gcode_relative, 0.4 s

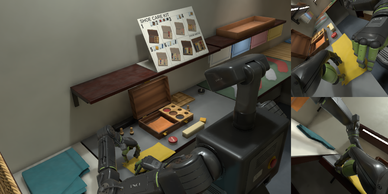R 425 153 16, 64 31 -70, 64 31 71, 0, tips 14 37 125, 24 48 125, 6 50 125, -10 43 56, -22 42 51. L 508 123 34, -1 -1 -100, 0 100 -1, 36, tips 15 -22 125, 23 -73 125, 6 -72 126, -10 -40 66, -21 -39 60. Base. Camera -331 658 913, 69 -54 -48, -64 -77 -6

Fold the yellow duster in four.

T1 G91 G1 X-0.1 Y0.3 Z0.0 A0.0 B0.0 C0.0 S0.1
T2 G91 G1 X1.3 Y25.1 Z-7.7 A-0.8 B0.0 C0.0 S36.4
